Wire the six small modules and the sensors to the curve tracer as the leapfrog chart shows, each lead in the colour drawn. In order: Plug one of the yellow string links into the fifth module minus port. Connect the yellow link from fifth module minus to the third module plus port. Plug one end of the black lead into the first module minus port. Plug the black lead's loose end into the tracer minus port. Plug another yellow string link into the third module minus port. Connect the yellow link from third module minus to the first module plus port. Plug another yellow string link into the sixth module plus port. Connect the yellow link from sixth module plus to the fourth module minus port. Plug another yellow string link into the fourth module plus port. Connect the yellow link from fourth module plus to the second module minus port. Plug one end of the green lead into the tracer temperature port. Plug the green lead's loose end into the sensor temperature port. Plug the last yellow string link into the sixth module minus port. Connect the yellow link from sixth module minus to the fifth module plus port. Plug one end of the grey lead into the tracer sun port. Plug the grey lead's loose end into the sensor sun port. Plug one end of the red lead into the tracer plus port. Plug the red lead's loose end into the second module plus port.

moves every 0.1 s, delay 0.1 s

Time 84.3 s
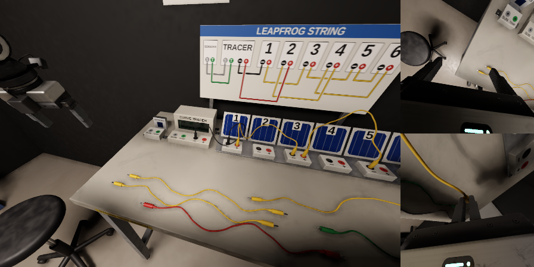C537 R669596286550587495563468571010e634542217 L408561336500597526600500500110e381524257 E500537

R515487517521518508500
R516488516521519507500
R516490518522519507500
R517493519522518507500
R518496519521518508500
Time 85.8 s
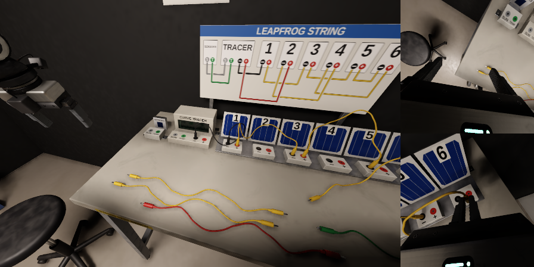C537 R698590317539573556585495447010e635542228 L408561336500597526600500500110e381524257 E500537

R510511512
R505509507
R501507502500500500500
R500506500
R499504500
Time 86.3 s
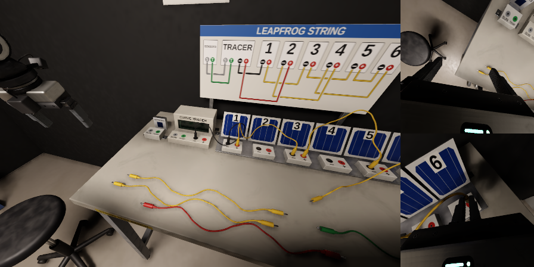C537 R703595322540571558582500443010e635538237 L408561336500597526600500500110e381524257 E500537

R499501500500500500500
hold
hold
hold
hold
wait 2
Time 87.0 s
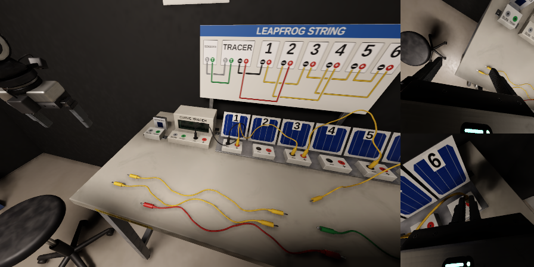C537 R702596322540571558582500443010e635538237 L408561336500597526600500500110e381524257 E500537

R500502500
R501503500
R501505500501500499500
R500506499
R500507499
R500508499
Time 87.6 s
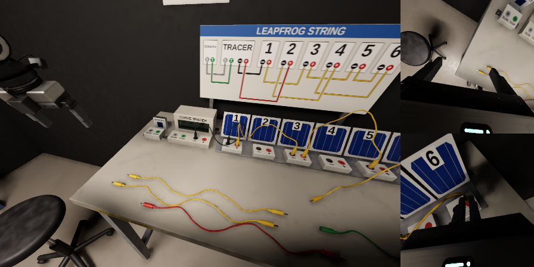C537 R703598322541570559582500443010e635538237 L408561336500597526600500500110e381524257 E500537

R500511499499500501500
R500515498497500502500
R500519497496500502500e499504509 Le499500500
R500519496
R500518496498500501500
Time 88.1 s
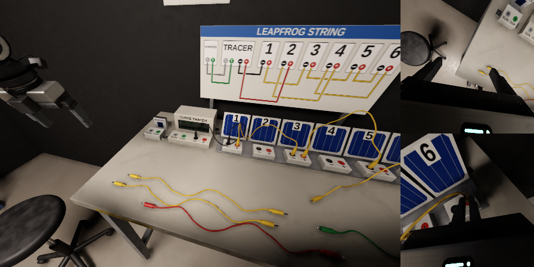C537 R703601323540570558582500443010e635539241 L408562336500597526600500500110e382524257 E500537

R499513496499500501500
R500507498499500501500
R500500500498500501500
R500499500
hold
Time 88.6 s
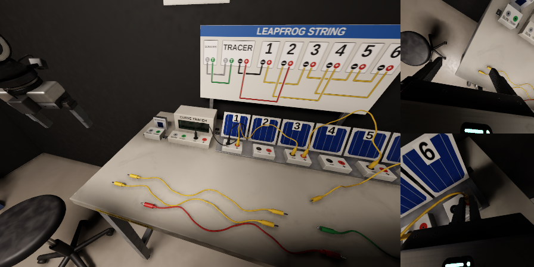C537 R703602322541569559582500443010e635539239 L408562336500597526600500500110e381524257 E500537

R500498500500500499500
hold
hold
R500499499501500500510
R500499499501500500516
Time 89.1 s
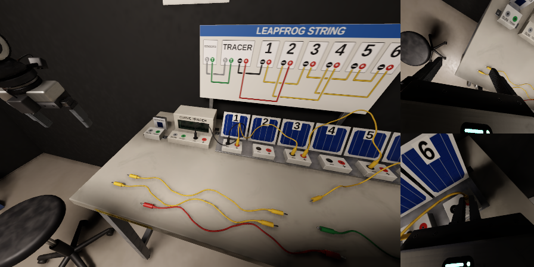C537 R702602322541570559582500443010e635539239 L408561336500597526600500500110e381524257 E500537

hold
R498500498499500500500
R495495494
R491488489500500501500
R483482483498501504500
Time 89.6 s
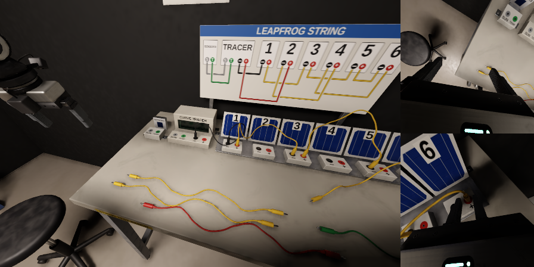C537 R701600320541570559582500443026e635540233 L408561336500597526600500500110e381524257 E500537

R475479478495503507503
R467478476491505512500
R460481475487506517500
R453485478485508520500
R448489483483509522500
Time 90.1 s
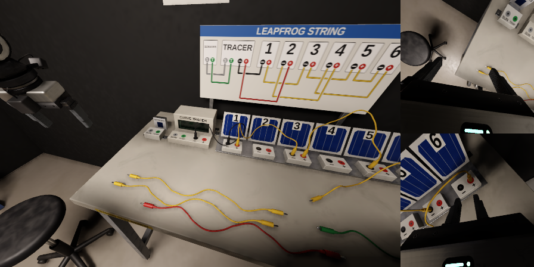C537 R685589308529585544576507436029e635541220 L408561336500597526600500500110e381524257 E500537

R443493491482508524500
R440496498482508524500
R437499504482509524500
R436501508482509524500
R435501510483508524500
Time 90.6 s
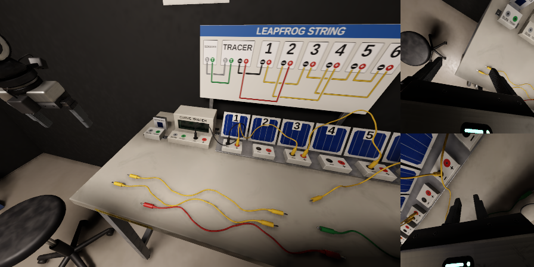C537 R658586305499599516561513422029e635539228 L408561336500597526600500500110e381524257 E500537

R436500510483508524503
R438503508482509524500
R440507506482509524510
R445513503484509523500
R451517501485508522505
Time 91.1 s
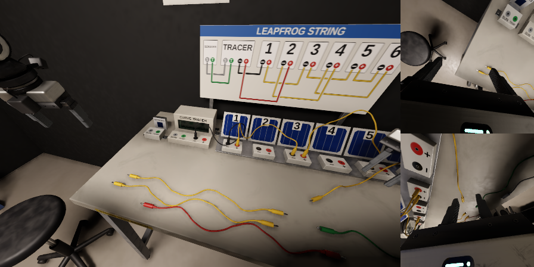C537 R622589310454588487541508409039e633537247 L408561336500597526600500500110e381524257 E500537

R462519500487507518500e496504517
R472519500491505513500
R485517500495503508500
R494516500
R498511500
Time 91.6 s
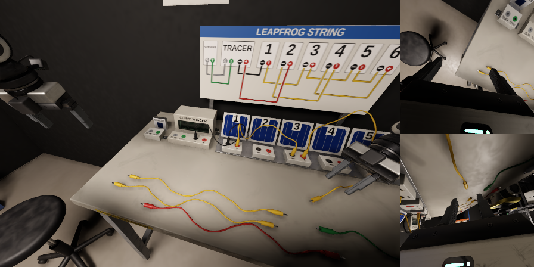C537 R607598310433571478531500405044e632540253 L408562336500597526600500500110e381524257 E500537

R499506500
R500503500
hold
hold
hold
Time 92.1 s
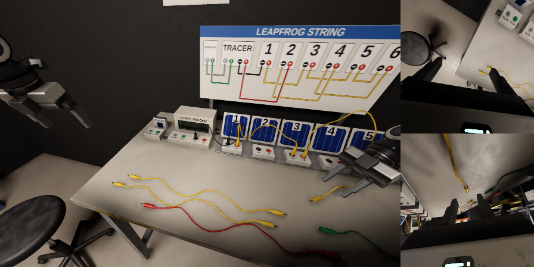C537 R606601310433571478531500405044e631541254 L408562336500597526600500500110e381524257 E500537

R495504498500500500493
R489510496500501500481
R484516494500502500500
R481519493500502500500
R485517495
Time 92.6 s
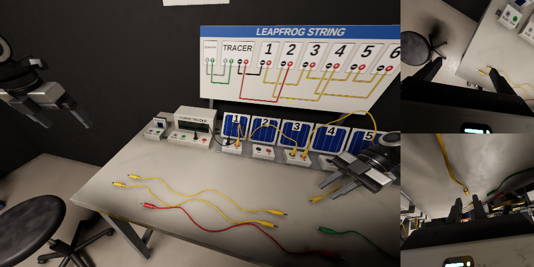C537 R601606308433571479529500404025e632542252 L408562336500597526600500500110e381524257 E500537

R491513497
R495509499
R497507499
hold
hold
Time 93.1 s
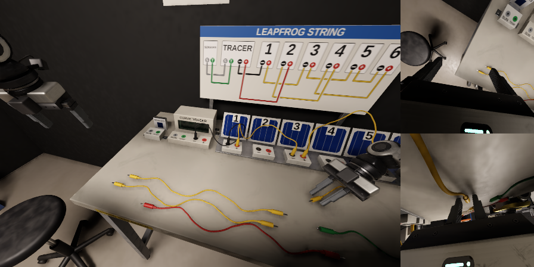C537 R597612307432571480529500404025e632543252 L408562336500597526600500500110e381524257 E500537

R500501500500500500475
hold
hold
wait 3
R500497500
R500492500
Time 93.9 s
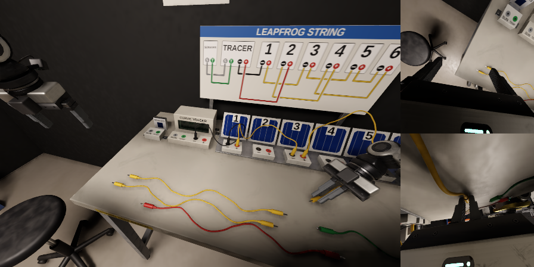C537 R597612307432571480529500404010e632543252 L408562336500597526600500500110e381524257 E500537

R502485501502499498500
R504481503505497495500
R508480506509494491500
R511482509513491488500
R514484511516489485500
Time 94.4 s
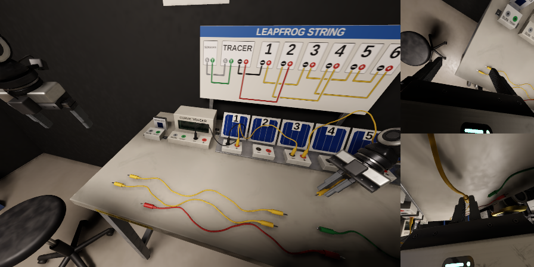C537 R600603308441579483535507407010e633541249 L408562336500597526600500500110e381524257 E500537

R516485512517488483500
R517485513518487482500
R517485514519487482500
R516485514519487482500
R517485514518488482500
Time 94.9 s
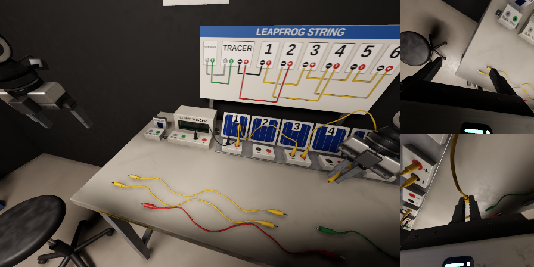C537 R608595315471596503560520422010e634538243 L408562336500597526600500500110e381524257 E500537

R517486516519488482500
R517488516519487482500
R518490517518487482500
R519491517518488482500
R519493518519488482500
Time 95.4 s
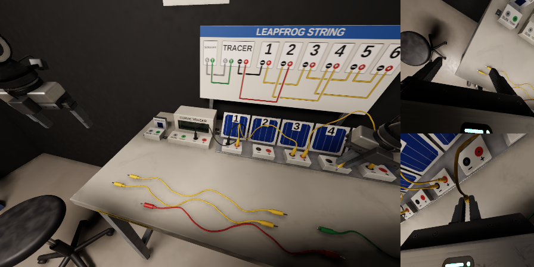C537 R618588324500594533582519447010e635537237 L408562336500597526600500500110e381524257 E500537

R518493518519487482500e501504485
R517493518518488483500e500505487
R517494520516489484500e500504491
R515498523513491488500
R513503524509494492500
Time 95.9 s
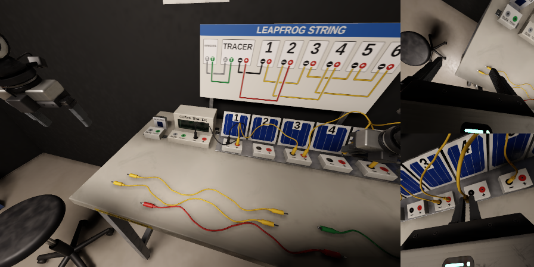C537 R628584336517575564596503472010e635538230 L408561336500597526600500500110e381524257 E500537

R508508521505497495500
R505513516
R502516507
R501517500
R499516497
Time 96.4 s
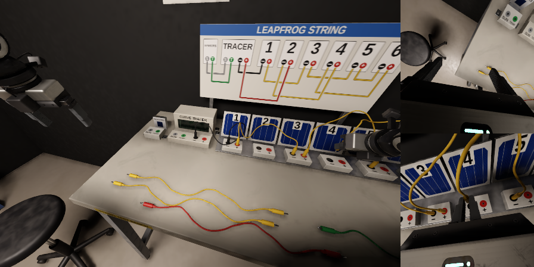C537 R630590342518571568597500474010e635538235 L408561336500597526600500500110e381524257 E500537

R499514497
R499510498
R500506499
hold
hold
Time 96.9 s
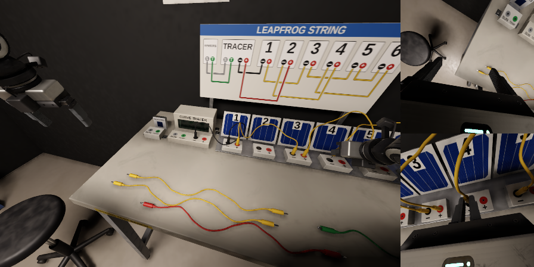C537 R630595341518571568597500474010e635539235 L408561336500597526600500500110e381524257 E500537

hold
R500502500
R500503499501500500500
R500505499
R500506499501500500500
R500508500
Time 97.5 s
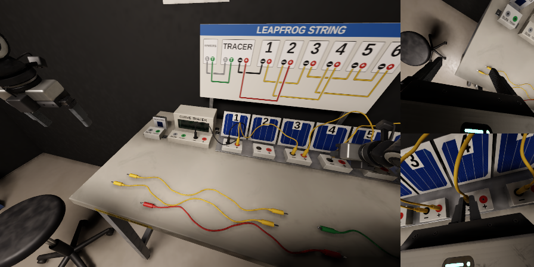C537 R630597341518570569597500474010e635539235 L408561336500597526600500500110e381524257 E500537

R500509500
R501511500497500500500
R501515498494500501500
R501518498493500502500
R501520497493500502500
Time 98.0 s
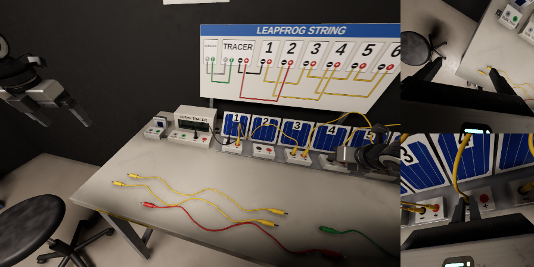C537 R631600342517572567597500475010e635539237 L408561336500597526600500500110e382524257 E500537

R501519496496500501500
R501516495499500500500
R501515495500501499500
R501513496500501499500
R501507498499500500500
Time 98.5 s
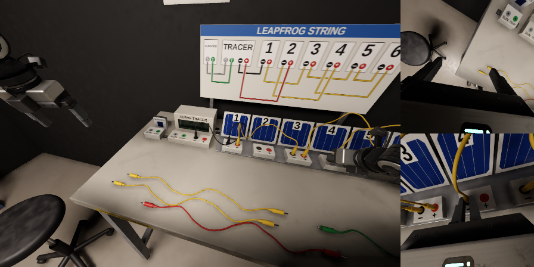C537 R631602342518569570597500475010e635540237 L408561336500597526600500500110e382524257 E500537

R500501499499500500500
R500499500
hold
hold
hold
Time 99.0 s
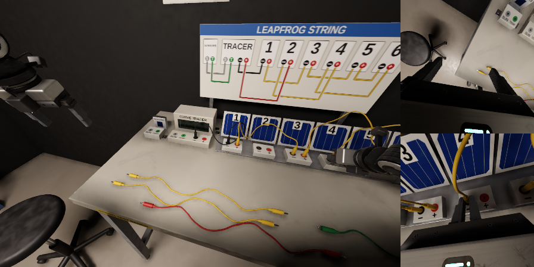C537 R630601341518569570597500475010e635540237 L408561336500597526600500500110e381524257 E500537

R500499499500500500510
R500500499500500500516
hold
R500499498
R498494493
R496487487499500500500
